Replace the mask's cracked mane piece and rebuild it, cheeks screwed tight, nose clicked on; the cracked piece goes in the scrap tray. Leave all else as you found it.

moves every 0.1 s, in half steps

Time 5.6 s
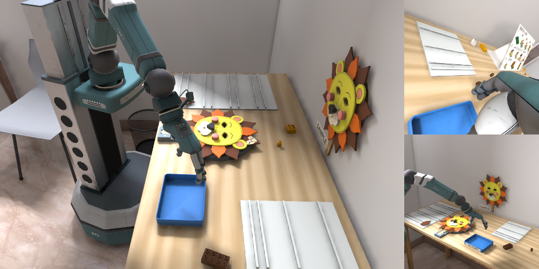C539 R492642395500600500556500417096t515488623i521606624m504606625e429551483

hold
R500498500
R500492500e500492500
R500484500e500484500
R500476500e500476500
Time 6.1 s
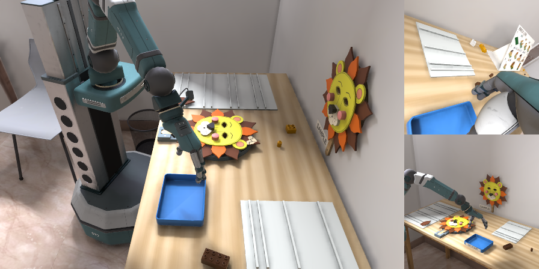C539 R492640395500600500556500417096t515488623i521606624m504606625e429549483

R500472500e500470500
R500464500e500462500
R500456500e500458500
R500450500e499456502
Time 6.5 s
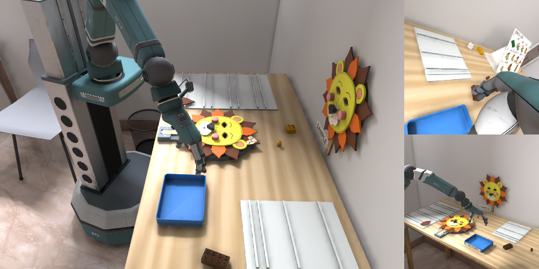C539 R492633395500600500556500417096t515488623i521606624m504606625e429542483

R500446500e498456503
R500452500e499456502
R500456500e500456500
R500458500e500456500
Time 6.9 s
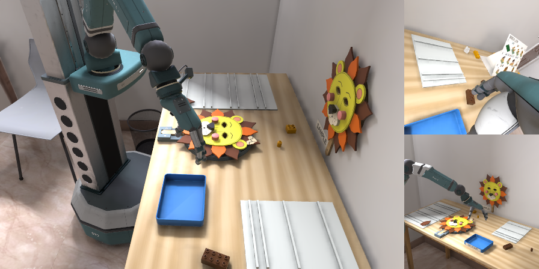C539 R492623395500600500556500417096t515488623i521606624m504606625e429533484

R500456500e500456500
R500456500e500456500
R500456500e500456500
R500458500e500456500
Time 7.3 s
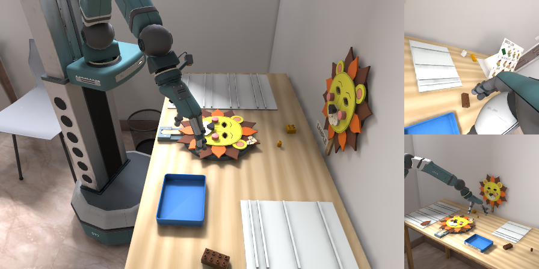C539 R492613395500600500556500417096t515488623i521606624m504606625e429524484

R500458500e500456500
R500456500e500456500
R500456500e500456500
R500458500e500456500
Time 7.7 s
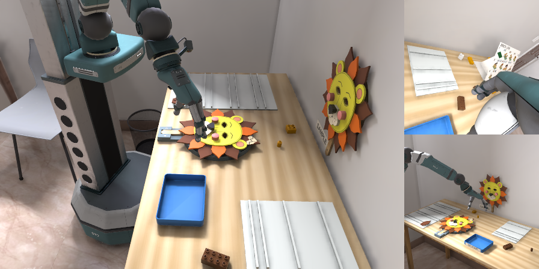C539 R492604395500600500556500417096t515488623i521606624m504606625e429514484

R500456500e500456500
R500456500e500456500
R500454500e499456502
R500456500e500456500
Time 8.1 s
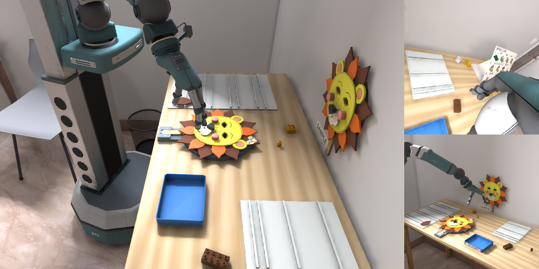C539 R492595395500600500556500417096t515488623i521606624m504606625e429505484

R500458500e500456500
R500456500e500456500
R500458500e500456500
R500456500e500456500
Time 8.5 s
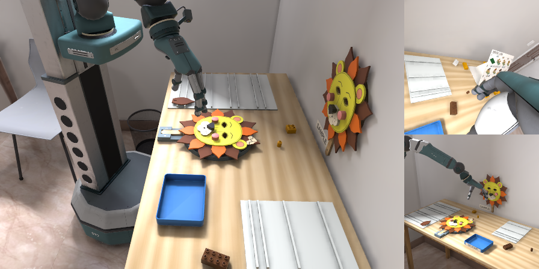C539 R492586395500600500556500417096t515488623i521606624m504606625e429496484

R500456500e500456500
R500454500e499456502
R500454500e499456502
R500456500e500456500
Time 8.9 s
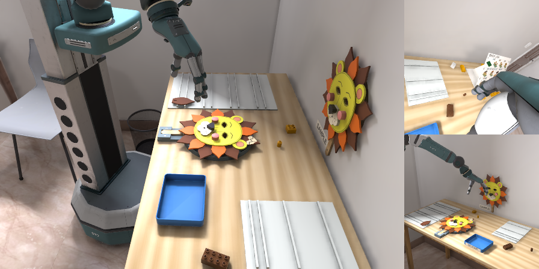C539 R492577395500600500556500417096t515488623i521606624m504606625e429487484

R500456500e500456500
R500458500e500456500
R500458500e500456500
R500456500e500456500
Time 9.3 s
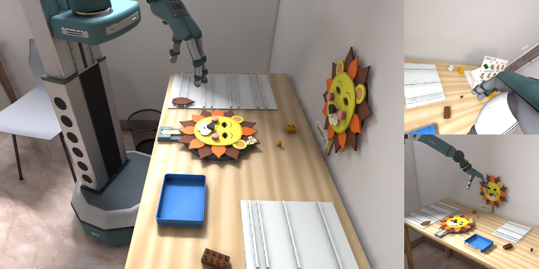C539 R492568395500600500556500417096t515488623i521606624m504606625e429478484

R500458500e500456500
R500458500e500456500
R500460500e501456498
R500464500e501458498
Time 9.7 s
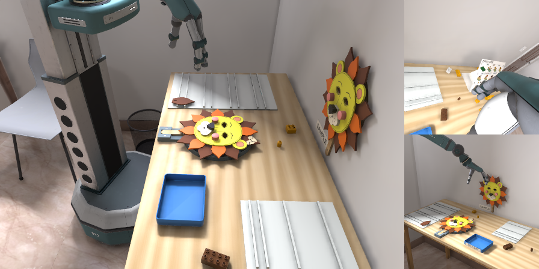C539 R492559395500600500556500417096t515488623i521606624m504606625e429469483

R499472502e502464497
R500480500e501476498
R500488500e500488500
hold
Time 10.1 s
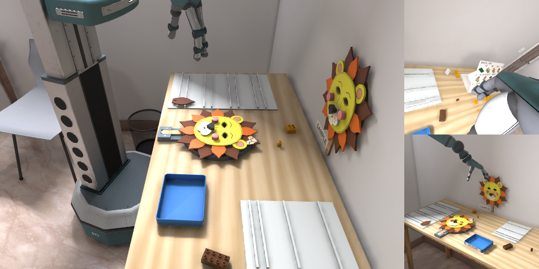C539 R492555395500600500556500417096t515488623i521606624m504606625e429463483

hold
hold
R504498525500496500500
R506498554500494500500
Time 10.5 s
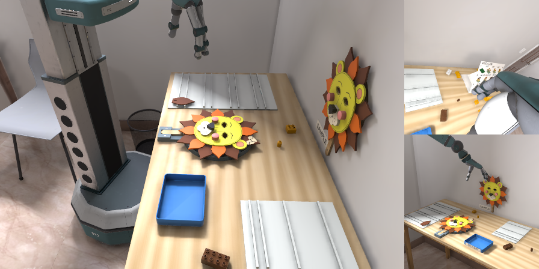C539 R493555398500600500557500418096t515488623i521606624m504606625e429463484

R505498581500490500500
R503498596500488500500
R502500605500488500500
R499500607502488501500
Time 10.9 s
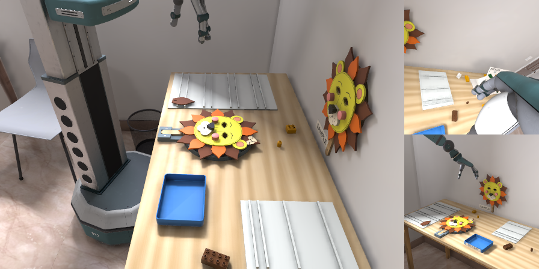C539 R493555418500600499563499423096t515488623i521606624m504606625e425457495

R495500610502486501500
R492498611502486501500
R488498606500486500500
R485500599502488501500
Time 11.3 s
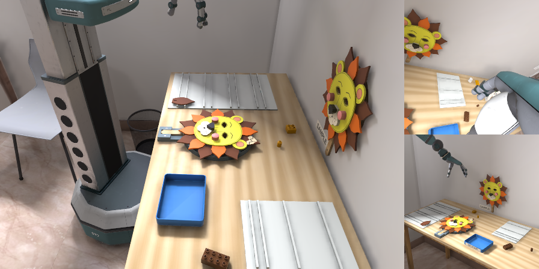C539 R490555437500600499570499429096t515488623i521606624m504606625e417452507

R484500585502490501500
R485500570502492501500
R492500542502494501500
hold
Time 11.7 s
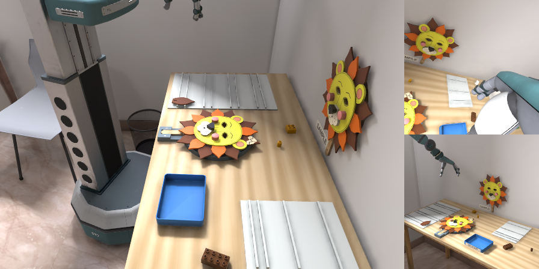C539 R487555451500600500574500433096t515488623i521606624m504606625e411450515

hold
hold
hold
hold
